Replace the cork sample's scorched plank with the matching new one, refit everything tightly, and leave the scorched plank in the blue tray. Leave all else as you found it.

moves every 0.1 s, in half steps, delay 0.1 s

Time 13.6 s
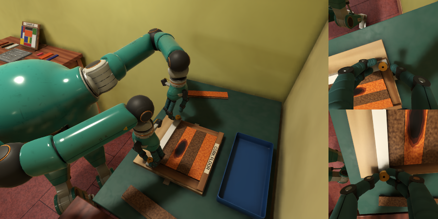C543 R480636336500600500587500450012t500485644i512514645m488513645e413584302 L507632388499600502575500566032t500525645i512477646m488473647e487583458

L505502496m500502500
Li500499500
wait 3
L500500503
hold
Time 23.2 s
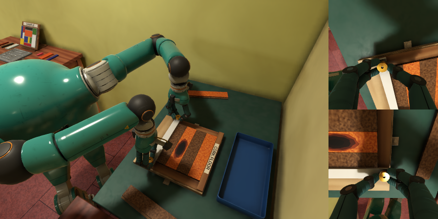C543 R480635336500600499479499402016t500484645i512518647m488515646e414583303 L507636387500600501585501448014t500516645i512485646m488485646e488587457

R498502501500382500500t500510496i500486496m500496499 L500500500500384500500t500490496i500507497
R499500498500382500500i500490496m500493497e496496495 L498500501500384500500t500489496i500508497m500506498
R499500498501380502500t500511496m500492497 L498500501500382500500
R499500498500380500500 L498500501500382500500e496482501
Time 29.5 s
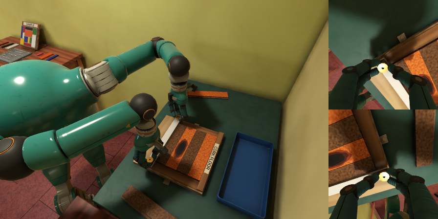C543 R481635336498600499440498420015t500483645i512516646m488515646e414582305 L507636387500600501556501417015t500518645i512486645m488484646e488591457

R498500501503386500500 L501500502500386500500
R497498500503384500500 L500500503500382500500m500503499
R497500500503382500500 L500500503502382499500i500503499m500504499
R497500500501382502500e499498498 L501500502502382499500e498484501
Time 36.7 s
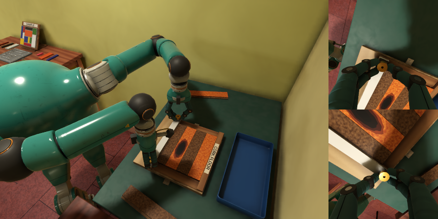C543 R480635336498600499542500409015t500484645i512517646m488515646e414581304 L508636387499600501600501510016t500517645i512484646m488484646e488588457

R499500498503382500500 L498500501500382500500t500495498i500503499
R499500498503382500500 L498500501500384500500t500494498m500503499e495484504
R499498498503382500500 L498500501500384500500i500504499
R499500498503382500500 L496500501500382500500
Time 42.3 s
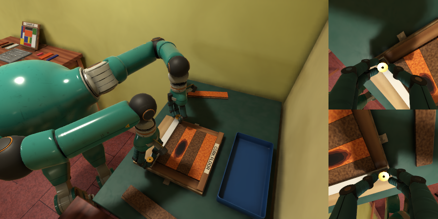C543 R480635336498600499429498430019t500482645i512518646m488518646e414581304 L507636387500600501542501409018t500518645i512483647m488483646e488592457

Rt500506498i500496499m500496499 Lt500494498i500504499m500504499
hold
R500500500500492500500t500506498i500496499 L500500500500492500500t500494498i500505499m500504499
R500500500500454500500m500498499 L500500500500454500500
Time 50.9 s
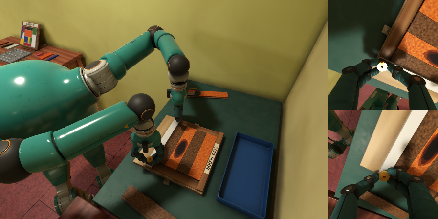C543 R480635335498600499594502534014t500484645i512516647m488515646e414582303 L507635387499600501492501400015t500517646i512484646m488484646e486579457

R500500500501390502500t500504499i500496499e500498503
R500500500503388500500t500502499i500497499m500497499
R500500500503388500500
R498500501503390500500t500502499i500498499m500498499
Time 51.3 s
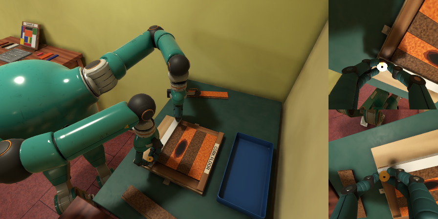C543 R480635335499600499548501588015t500483645i512516647m488515646e414582303 L507635387499600501492501400015t500517646i512484646m488484646e486579458

R498500501501390502500e498496501
R500500500501390502500t500504499i500497499m500497499
R500500500501388502500t500506498i500496499m500496499
R498500501503388500500
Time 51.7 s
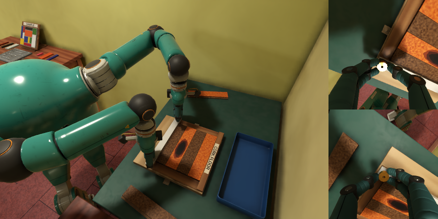C543 R480635335498600499468500595015t500483645i512515646m488514646e414582304 L507635387499600501492501400015t500517646i512484646m488484646e486579458

R498498501503390500500t500506498m500496499
R500496500503390500500e502492503 Lt500496498
R500496500501388502500i500497499m500497499
R500496500502388499500t500505498 Li500504499
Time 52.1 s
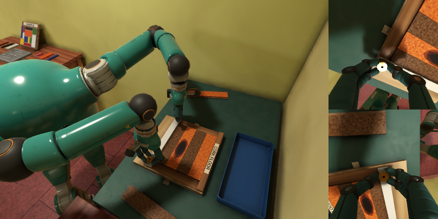C543 R481634336498600499408498540014t500483645i512515647m488514646e414582305 L507635387499600501492501400015t500517645i512484646m488484646e486579457

R500496503502390499500i500498499m500498499 Lt500495498i500505498m500504499
R498496501502398499500t500504499
R498498501501434502500 Lt500494498
Rt500505499i500496499m500496499 Lm500504499
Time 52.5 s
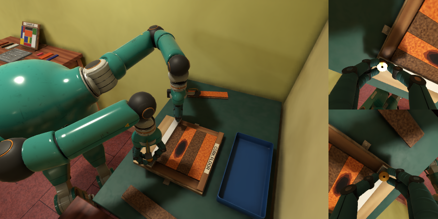C543 R480634336498600499404498473015t500483645i512516647m488514646e414583304 L507635387499600501492501400015t500517645i512484646m488485646e486579458

R500500500500496500500i500497499m500497499
Rt500504499m500498500
Rt500503499i500498500 Lt500496499i500504499m500503499
Lt500499500i500501500m500501500
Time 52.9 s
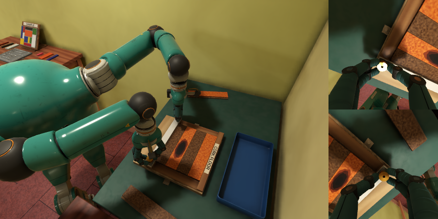C543 R481634336498600499404498471015t500483646i512516647m488515647e414583305 L507635387499600501492501400015t500517645i512484646m488485646e486579458

Rt500502499i500499499m500499499 L497498500500508500500t500501500i500499500m500499500
Ri500499499 L497498500500550500500t500502500i500498500m500498500
Rt500501499 L498498501500592500500t500503500i500497500m500496500
Rt500502499i500498500 L500498500500612500500t500504500i500496500m500495500
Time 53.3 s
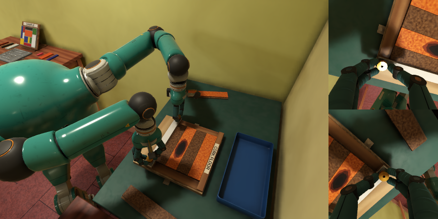C543 R481634336498600499404498471016t500482645i512516647m488515646e414583305 L507635387500600501448501414021t500519646i512481647m488482647e486580458

Rt500504499m500498500 L498498501500616500500
Ri500497499m500497499 L498500501498616501500t500502500i500498500
Rt500505499 L500502503498616501500t500502500
Rt500504499 L501502502500618500500m500499500
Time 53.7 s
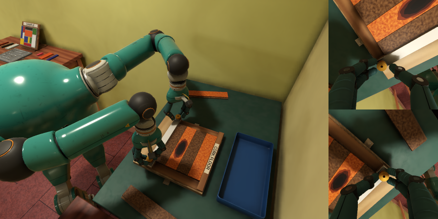C543 R481634336498600499404498471015t500483646i512516647m488514646e414583305 L506635387499600500404499474026t500522646i512478647m488479647e487585458

Rt500503499m500498500 L501500502500618500500
Ri500498500 L501500502500618500500e502512499
Re500492500 L501500502500618500500
Rm500498499 L501500502500618500500
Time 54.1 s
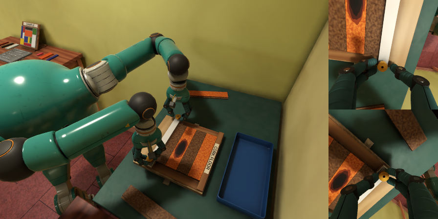C543 R480634336498600499404498471015t500483646i512516647m488514647e414582304 L507635387500600501418499558027t500523646i512478647m488478647e487588458

Rt500502499i500499499m500499499 L501500502500616500500
L500500500500616500500e497484502
L500500500500618500500
Rt500503499i500498499 L500500500500618500500
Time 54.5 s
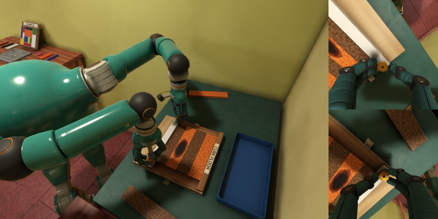C543 R480634336498600499404498471016t500483645i512516647m488515646e414582304 L507635388500600501492499600027t500523646i512478647m488478647e487587458

Rt500504498i500497499m500497499 L503500500498618501500e502512499
L502500499501616502500
L502500499500616500500e500488500
Rt500504499i500497499 L502500499500618500500e498482501
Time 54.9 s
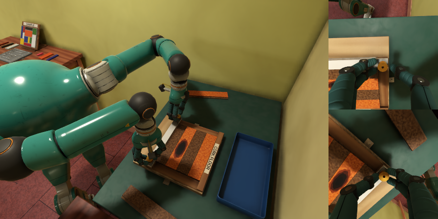C543 R481634336498600499404498471015t500483645i512516646m488514646e414582304 L507635387499600501571500570027t500523646i512478647m488478647e487588458

L500500500500618500500
L500500497500618500500
L500500497500618500500
L500502497500616500500e502496499
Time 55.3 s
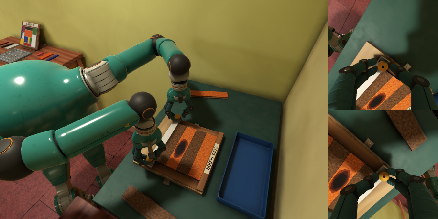C543 R481634336498600499404498471015t500483645i512516646m488514646e414582304 L507635387499600501598501479027t500523646i512478647m488478647e488589457

L499504498500616500500e497480502
L499504498500618500500
L499504498498612501500t500495500i500505500m500504500
L500502500498576501500i500506500m500505500e498506501
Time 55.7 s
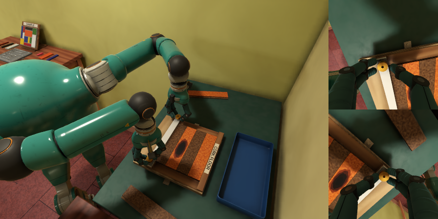C543 R481634336498600499404498471015t500483645i512516646m488514646e414582304 L507636387499600501557501418026t500522646i512479647m488479647e488589457

L500500500500538500500t500495500m500505500
Lt500497499i500503499m500502499
L500500500500504500500t500494498i500505498m500504499
Lt500496499i500503499m500502500
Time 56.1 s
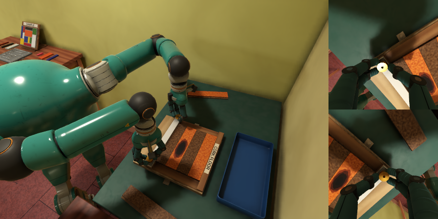C543 R481634336498600499404498471015t500483645i512516646m488514646e414582304 L507636387499600501542501409016t500517645i512484647m488484646e488588457

Lt500497499m500502500
L500500500500492500500t500497499i500503499
L500500500500454500500t500496499i500504499m500502499
L501500502502412499500
